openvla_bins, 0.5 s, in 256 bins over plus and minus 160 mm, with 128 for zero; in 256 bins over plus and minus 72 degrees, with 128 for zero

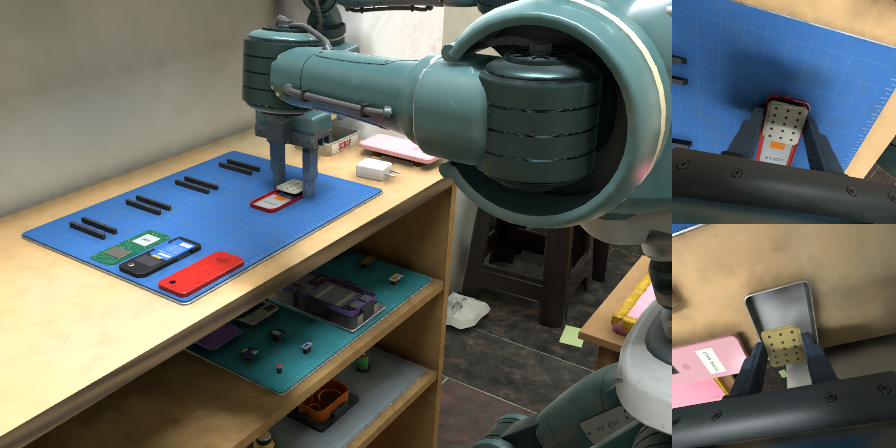R -10 -205 1386, 5 87 48, -79 -26 55, 40. L -64 -61 1188, -1 91 41, 82 24 -52, 47. Base. Camera 458, 1 -91 -41

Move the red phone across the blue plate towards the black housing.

128 128 128 128 128 128 88 127 124 126 116 130 126 99 128 128 128
